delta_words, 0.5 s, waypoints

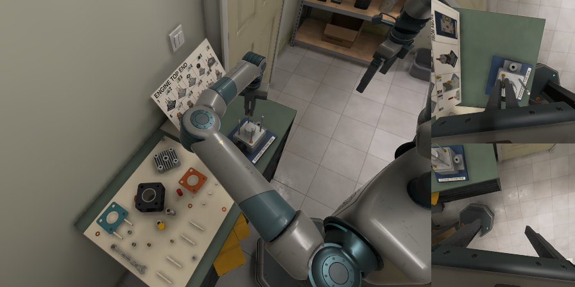R 525 661 647, 0 100 0, 79 0 62, 128. L 92 825 649, 0 100 0, 96 0 -29, 10. Base. Camera 988, -6 86 52, 100 6 0

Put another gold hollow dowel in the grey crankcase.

R away 1 L down 67 away 1 tipaway 0 close 10 B500500500
